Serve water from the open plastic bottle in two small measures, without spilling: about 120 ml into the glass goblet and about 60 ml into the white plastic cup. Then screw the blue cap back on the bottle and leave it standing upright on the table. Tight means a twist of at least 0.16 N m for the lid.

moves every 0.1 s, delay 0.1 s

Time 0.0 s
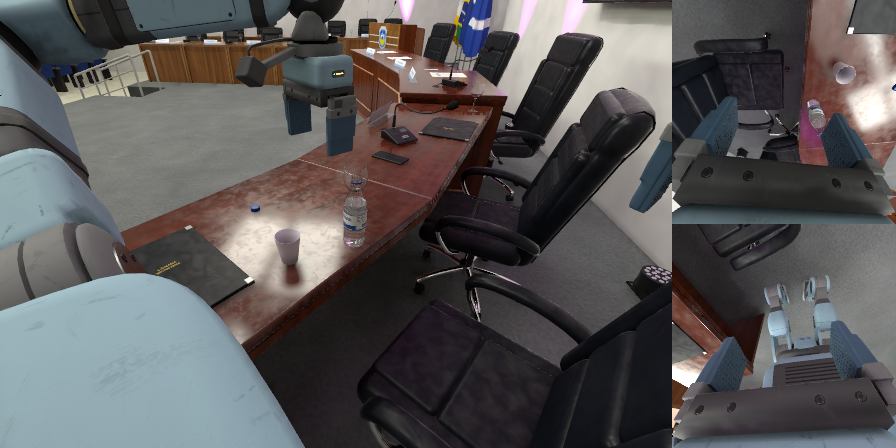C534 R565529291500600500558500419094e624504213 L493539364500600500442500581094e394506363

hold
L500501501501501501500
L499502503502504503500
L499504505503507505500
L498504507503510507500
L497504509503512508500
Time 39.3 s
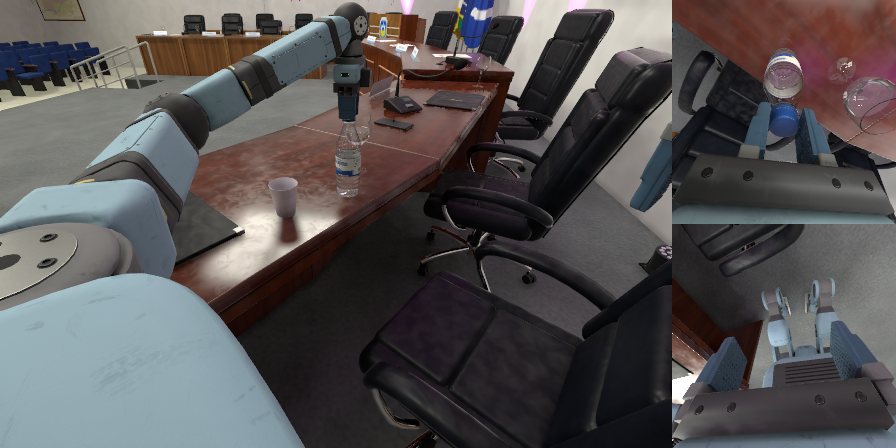C534 R565528291500600500558500419094e624505214 L508552443501600500532500595031e432540387

L500505502500552500500
L500505502500548500500
L500505501500530501500
hold
L500505502500502500500
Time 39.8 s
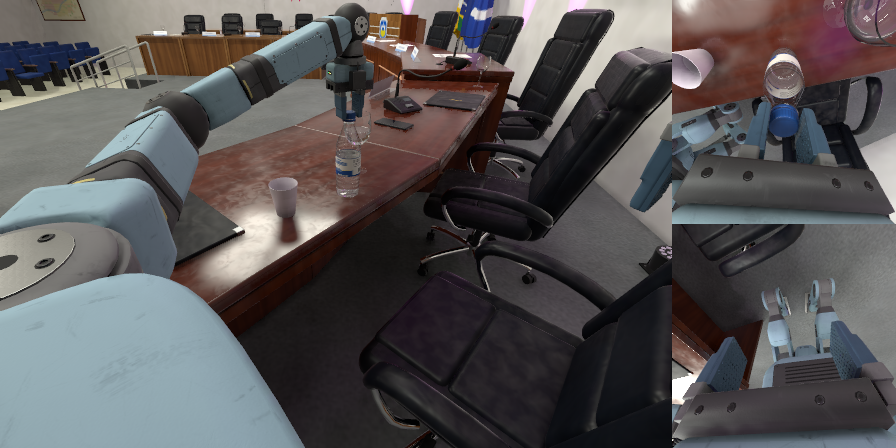C534 R565528291500600500558500419094e624505214 L508552443500600500592500538031e432539387

hold
L500505501
L500505501500501500500
L500506502500507500500
L500507502500513500500
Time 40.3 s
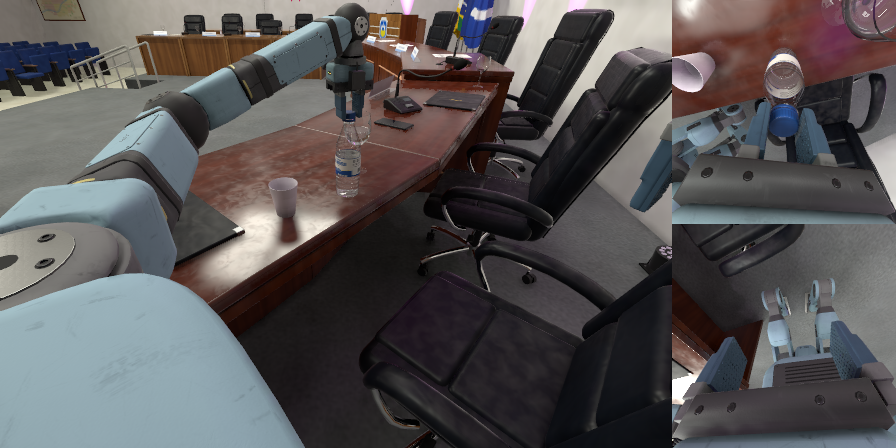C534 R565528291500600500558500419094e624505214 L508552443500600500593500537031e432539387

L501509502500516500500
L501509502500518500500
L501510502500519500500
L500510502500519500500e497499499
L500510502500518500500e497498500
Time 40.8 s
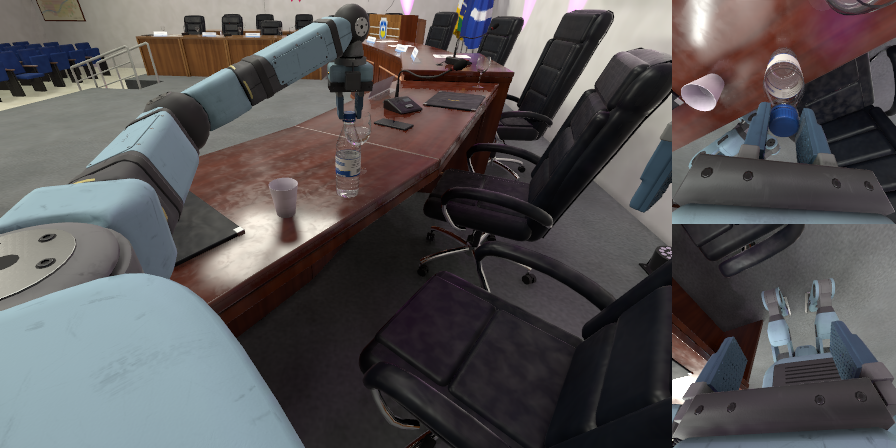C534 R565528291500600500558500419094e624505214 L508552443501600500600499508031e433540387

L500510503500517500500
L500510503500515500500
L501510503500513500500
L501510503500509500500
hold
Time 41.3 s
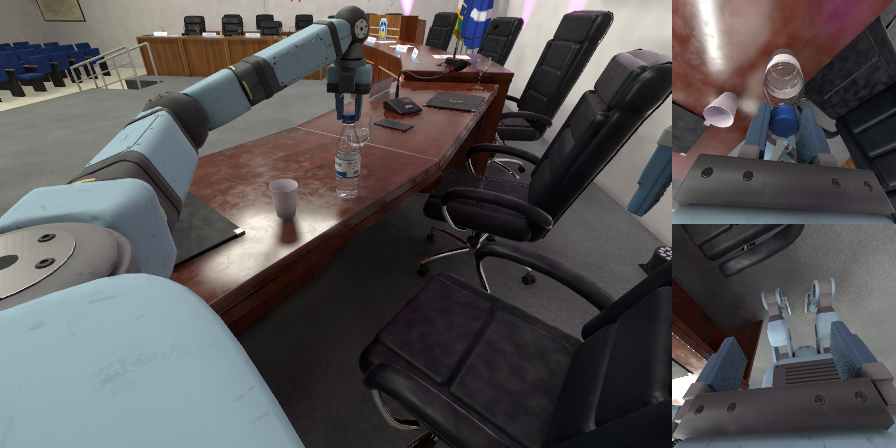C534 R565529291500600500558500419094e624505214 L508553444500600500598500478031e432540387

hold
R496502503500502503500 L500504502
R491505504500504506500 L501498501
R486508505501506508500 L501491496
R482509505501508511500 L501484487500500500500
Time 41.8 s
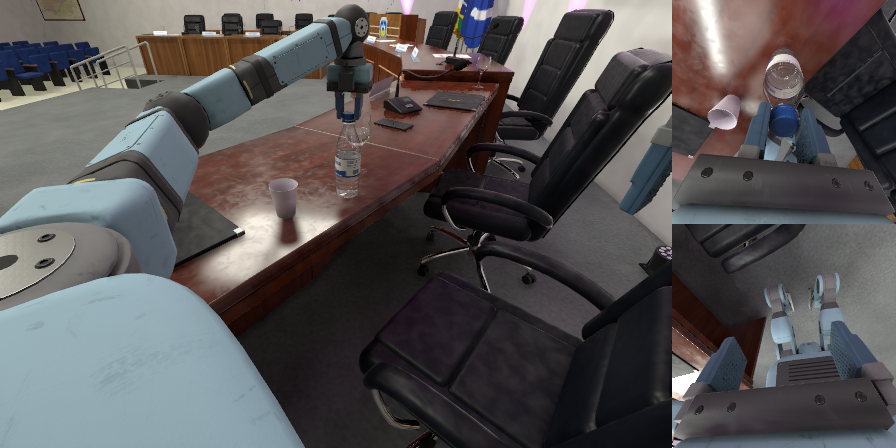C534 R563530291495600500556503417094e625506214 L508553443500600500597500475031e433539386

R480512507502509514500 L502483474
R480515510502509515500 L504488464
R482518513502510515500 L505493457
R484518514502511515500 L505495452
R485517514502510515500 L505497448
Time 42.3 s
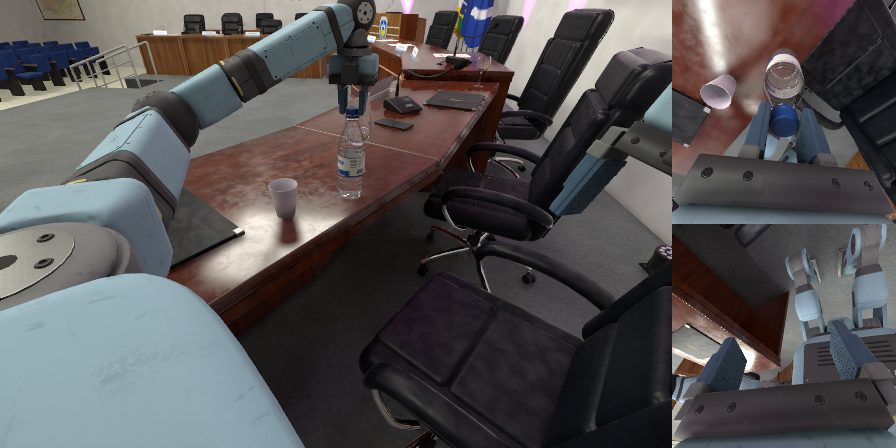C534 R553538297471595506538518409094e626517217 L510547428500600500597500475031e427539385

R486517515502510515500 L505498448e488498496
R487518517502510516500 L505499449
R488517517502510516500 L505499449
R489517517502510515500 L506500449
R489517517502510515500e500527502 L506500449
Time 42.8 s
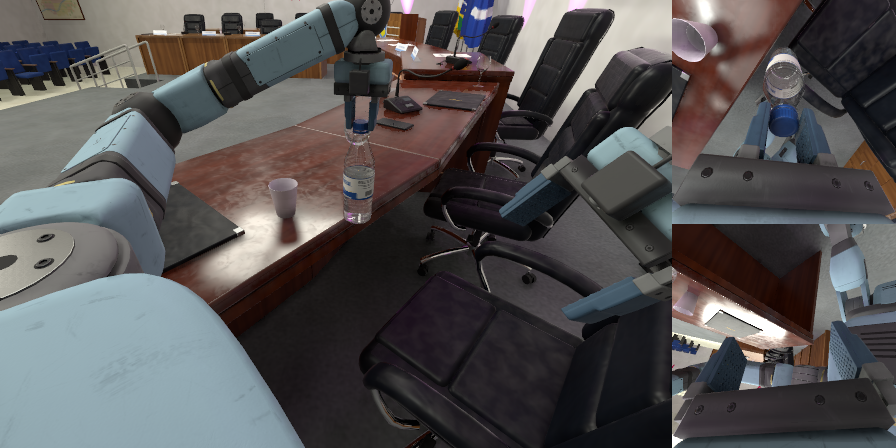C534 R545547306446583518512528405094e628533220 L512546399500600500597500475031e422539384

R490517518502510515500 L506501449e504499501
R491517519502511515500 L507501449e507497502
R491517518502511515500 L508501451e509497503
R491517518502510515500 L508502454e512498504
R492516519502510515500 L507501461e512498504
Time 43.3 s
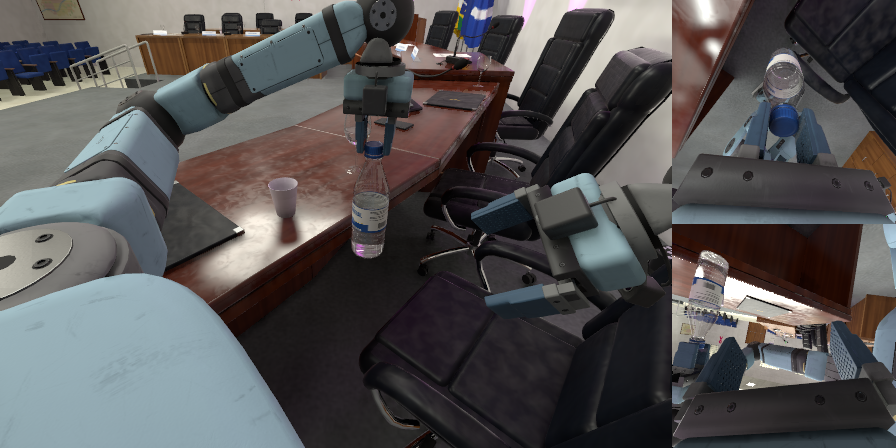C534 R539556316430564533484531406094e627549221 L516547371500600500597500475031e424538384

R492516519502511515500 L506501468e513496503
R492516519502511515500 L505501477e510499503
R492515520502510515500 L504500485
R492515520502510515500 L503500493
R492516519502511515500 L501500498
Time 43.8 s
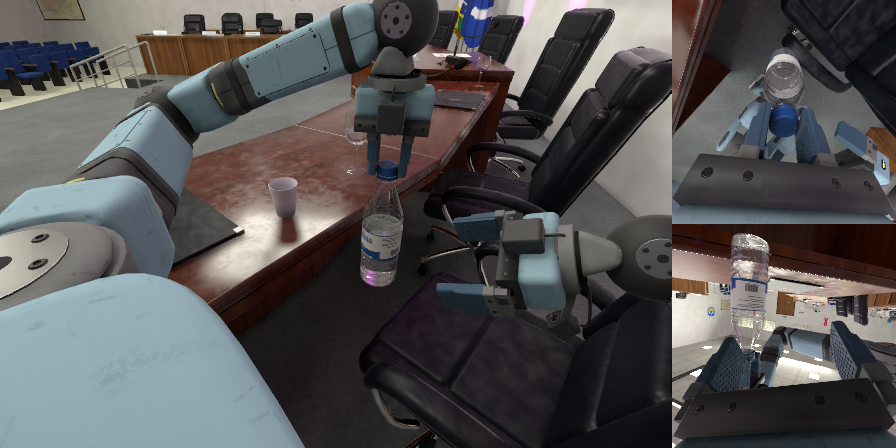C534 R535565328423540550457525413094e623566222 L519547356500600500597500475031e430537386

R492515520502511515500
R492514520502510515500
R491514519502510515500
R491513520502511515500
R490512519502510515500
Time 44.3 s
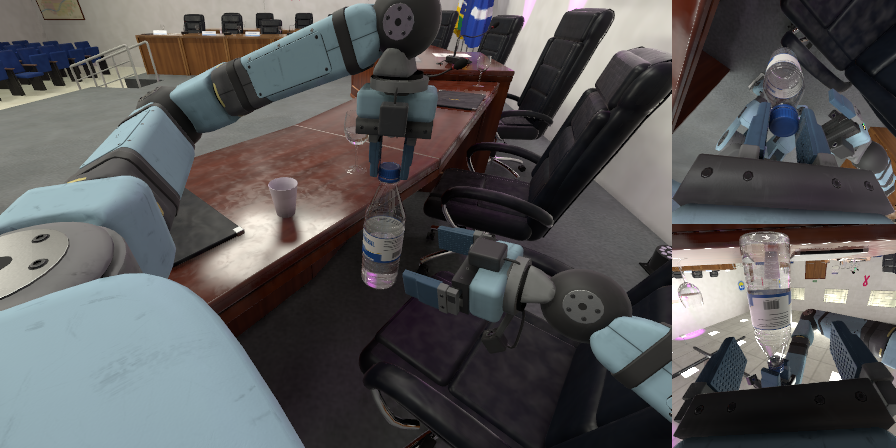C534 R530573339426516566435512425094e616583224 L519548355500600500597500475031e431537386

R489511519502509514500
R485506520501506509500
R482502522501503503500
R482500521
R484501519
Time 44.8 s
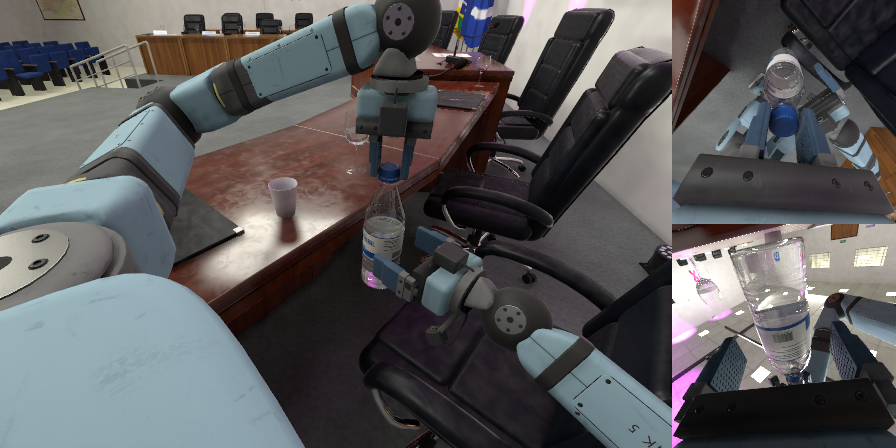C534 R523578350434500575425500434094e605591231 L519548355500600500597500475031e431537386

R487500515
R490500512
R494500507
hold
hold
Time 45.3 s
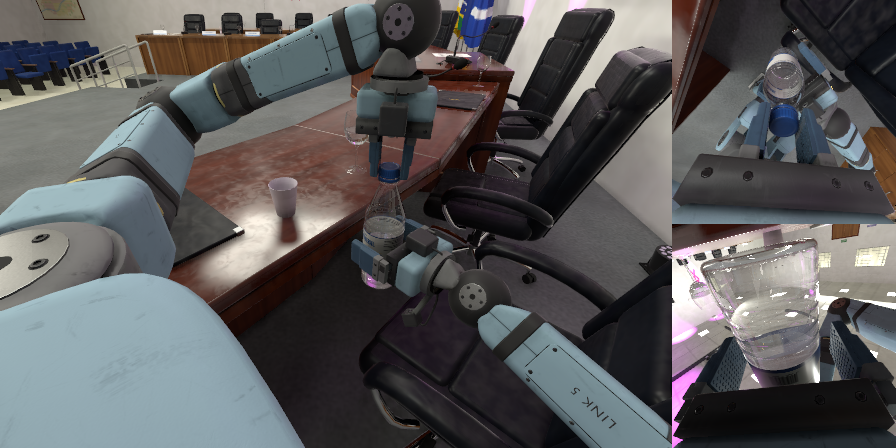C534 R516578358434500576424500434094e597592238 L519548355500600500597500475031e431537386

hold
R500499500500500501460
R500500500500500501460
R500500499500500500460
R500500499500500500460
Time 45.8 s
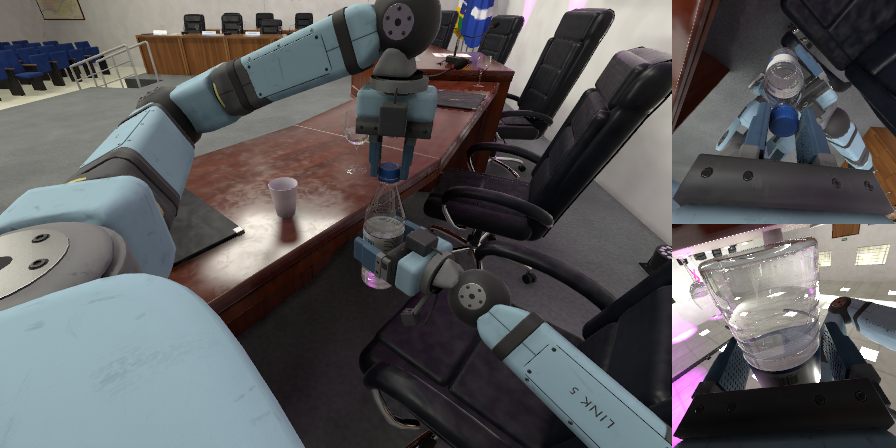C534 R516578358435499576424500435071e597592238 L519548355500600499597500475031e431537386

R500500500500500500490
R500500500500500500490
R500500500500500500490 L500499500500504500500
L500499500500511500500
L500499499500517500500
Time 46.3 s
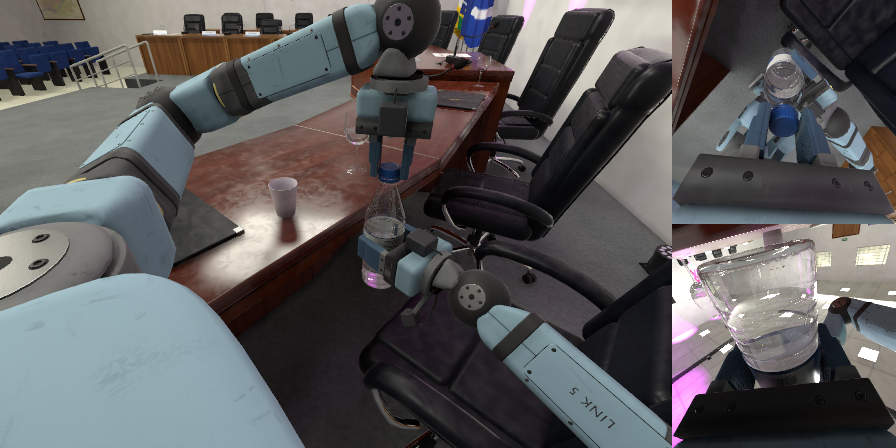C534 R516578358435500576424500435063e597592238 L519548355500600500596499473031e431537386

L500499499500519501500
L500499499500515501500
hold
L499499500500503500500
L500499500500502500500
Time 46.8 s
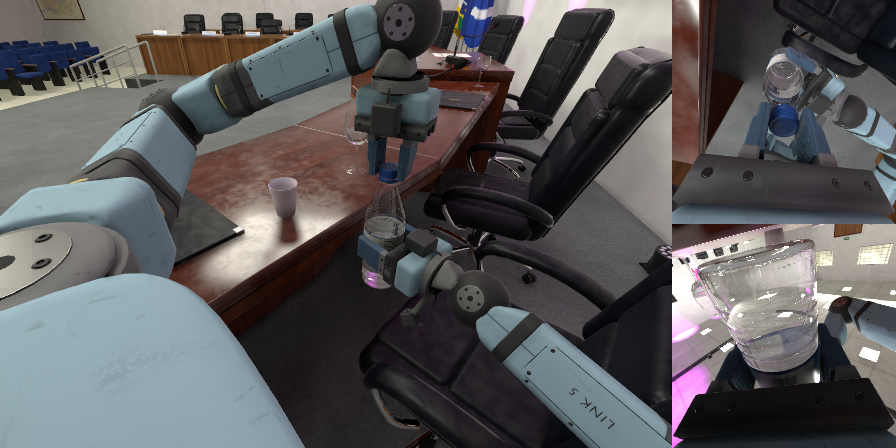C534 R516578358435499576424500435063e598591238 L519548355500600500587500451031e431538386

hold
R499499499499499500531
hold
R499499499
hold
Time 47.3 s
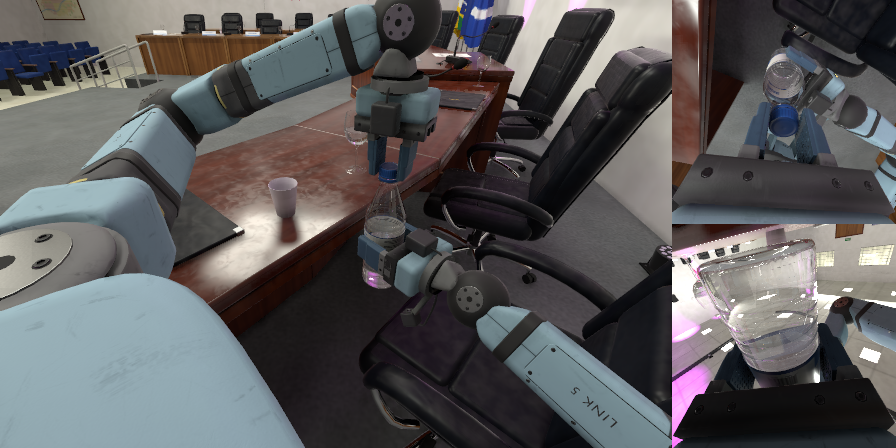C534 R517578358436500577423500436076e599589238 L519548355500600500587500450031e431538386

R500500499500499500500
hold
R502499497 L498498502
R506498493 L495498507
R512498486 L492497514
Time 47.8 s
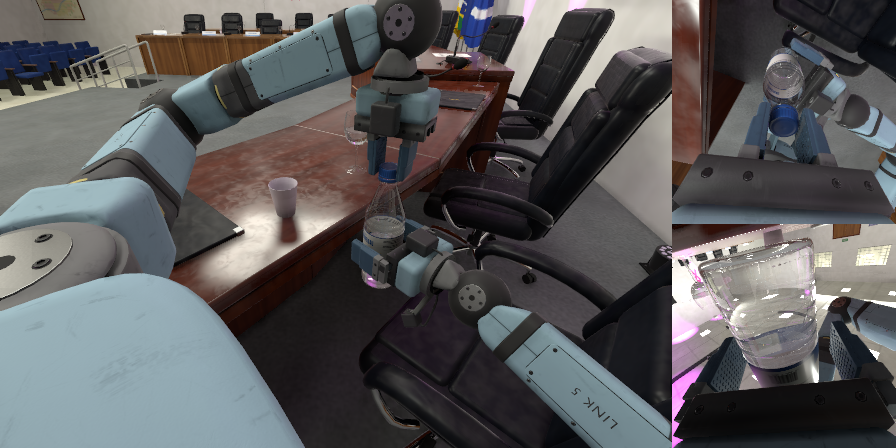C534 R517578358435500576424500435094e598591237 L519548355500600500586500449031e431538386

R517497480 L490496521
R520496476 L489496529
R521496476 L488496536
R518496479 L488495542
R513497484 L490495546e487497495
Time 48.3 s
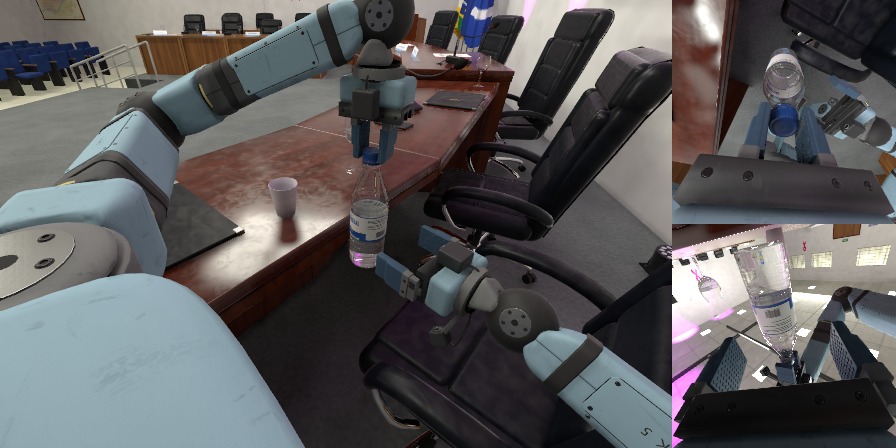C534 R526576347435500576424500435094e610588228 L513546369500600499586500450031e422539384

R508498490 L492496548
R503499496 L494497549
L495498550
L497498550
L498498549
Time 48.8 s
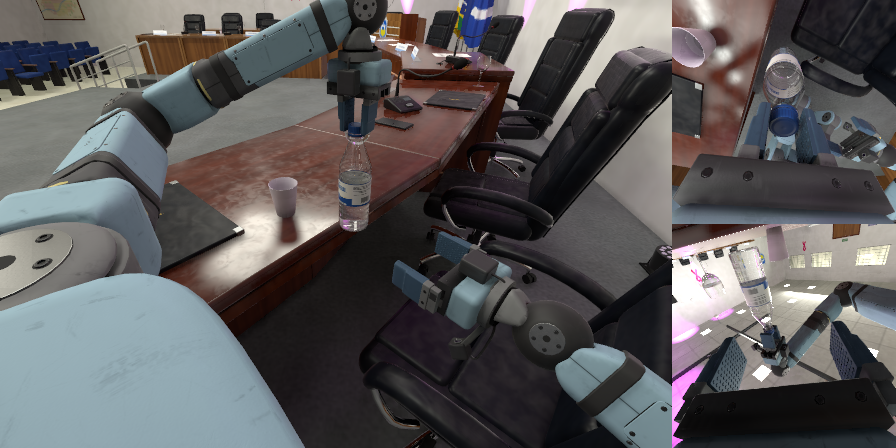C534 R530575342435500576424500435094e613588223 L509545396500600499586500450031e419539383

L500499549
L500501550
L500502549
L500503546
L500504541e516496504
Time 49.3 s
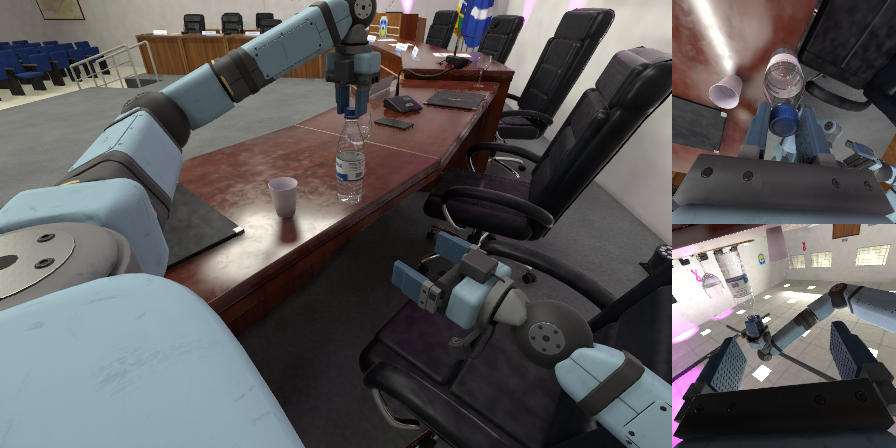C534 R530575342435500576424500435094e613588223 L509545424500600499586499450031e426539385

L499507532e510497502
L500511520e507500502
L500513510
L500512503
L500507499
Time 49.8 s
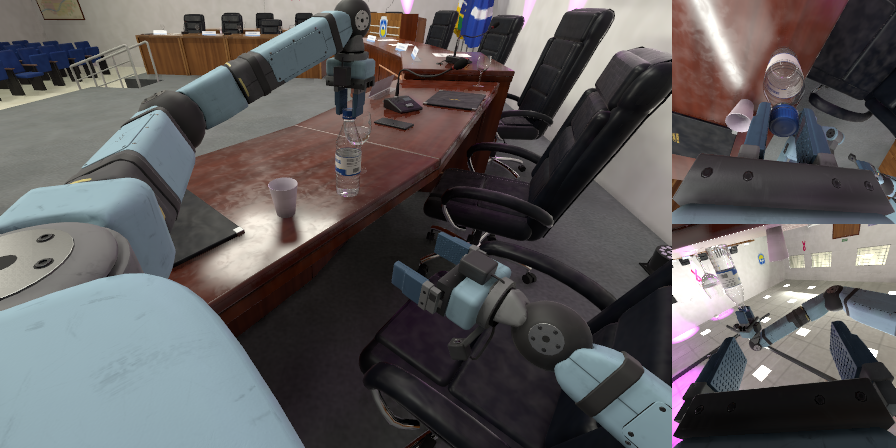C534 R530576342435500576424500435094e613588223 L508551439500600500586500450031e431539386

hold
L501501500
hold
hold
L500502500500500500540
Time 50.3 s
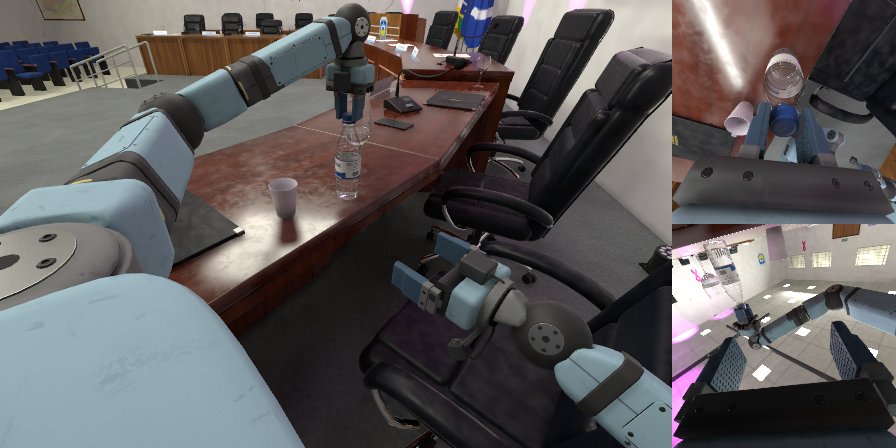C534 R530576342435500576424500435094e613588223 L508553439500600500586500450031e430540386

L500502500500500500540
L500502500499500500540
L500501500499500500540
L500500500500500500529
hold
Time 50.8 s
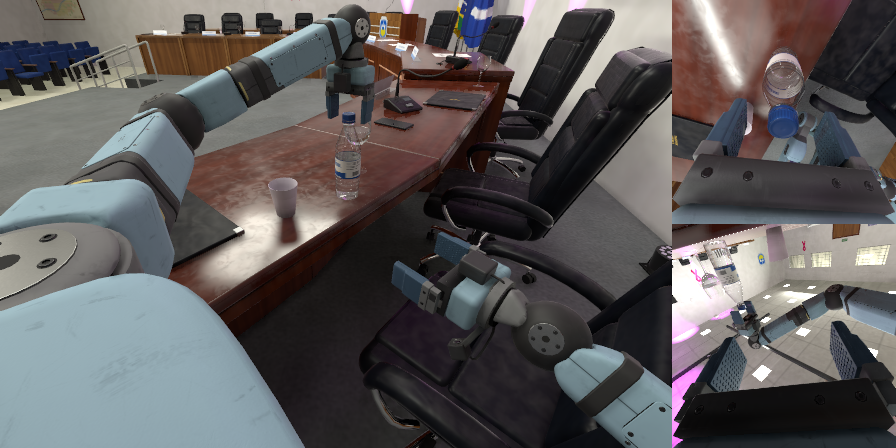C534 R530576342435500576424500435094e613588223 L508553439500600499586500449083e430540386

hold
hold
L500496500
L500490500
L500481500
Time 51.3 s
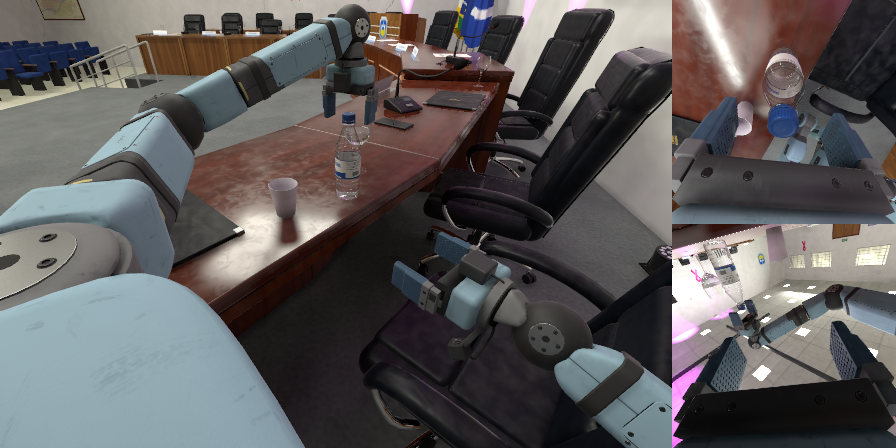C534 R530576342435500576424500435094e613588223 L508553439500600500586500449094e430540386

L500473500
L501469500
L501468500e507481500
L500472500e502475498
L499478500e501480498
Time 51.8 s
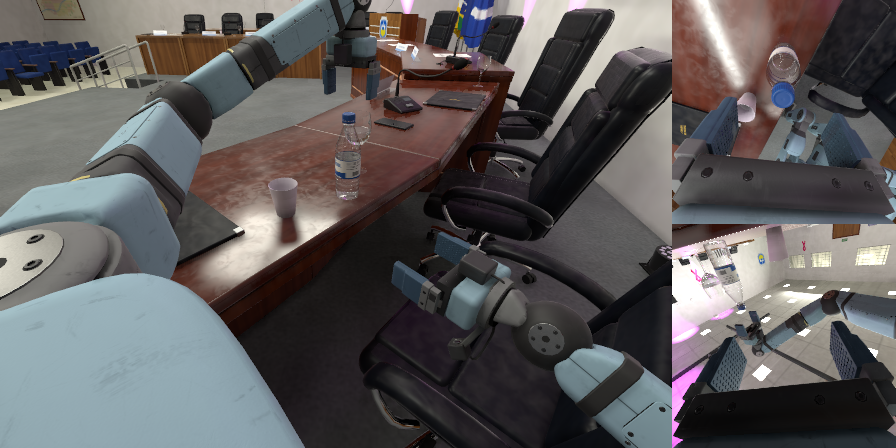C534 R530576342435500576424500435094e613588223 L508538439500600500586500449094e434534387

L500487500e500489498
Le501495500
hold
hold
hold
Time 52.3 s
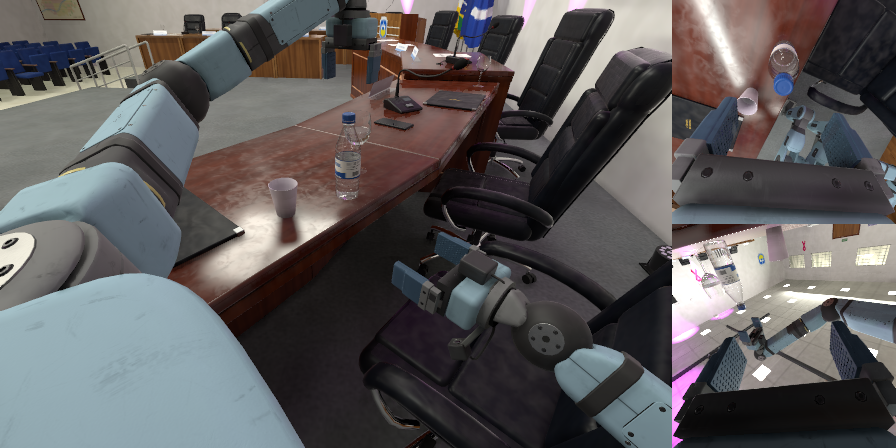C534 R530576342435500576424500435094e613588223 L508532440500600500586500449094e435528386

hold
hold
hold
hold
hold
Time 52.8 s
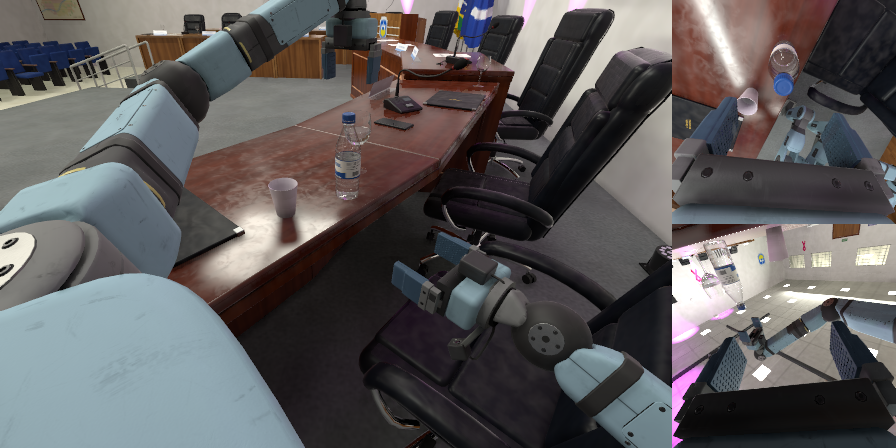C534 R530576342435500576424500435094e613588223 L508532440500600500586500449094e435528386

hold
hold
hold
hold
hold
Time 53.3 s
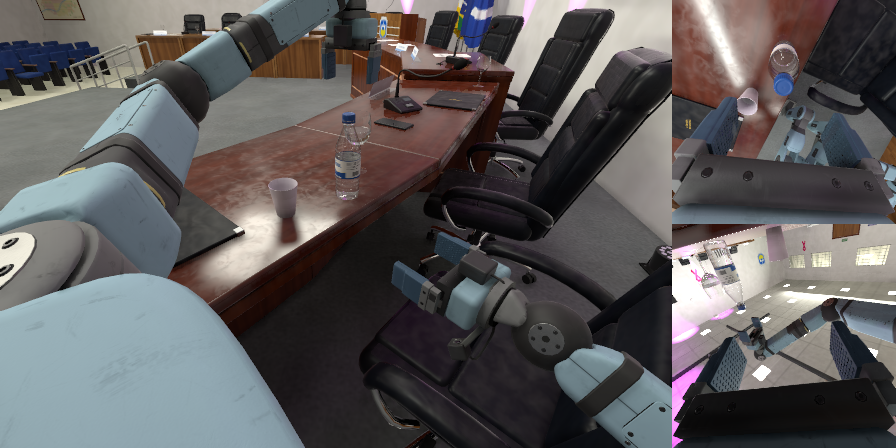C534 R530576342435500576424500435094e613588223 L508532440500600500586500449094e435528386

hold
hold
hold
hold
hold
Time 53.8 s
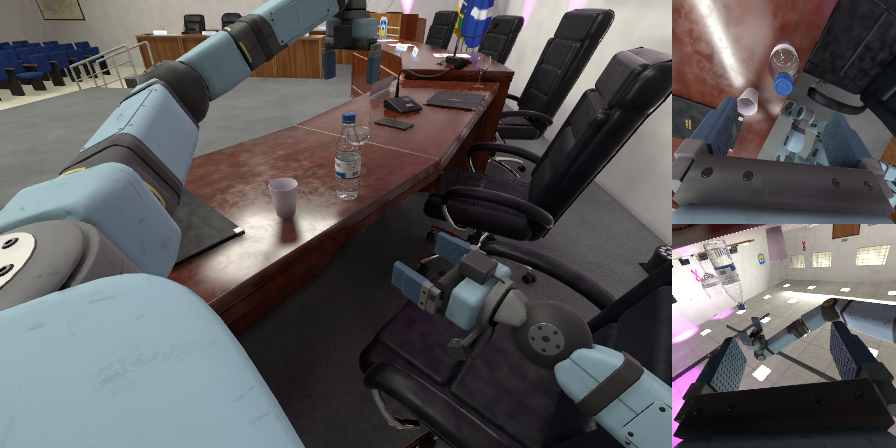C534 R530576342435500576424500435094e613588223 L508532440500600500586500449094e435528386

done
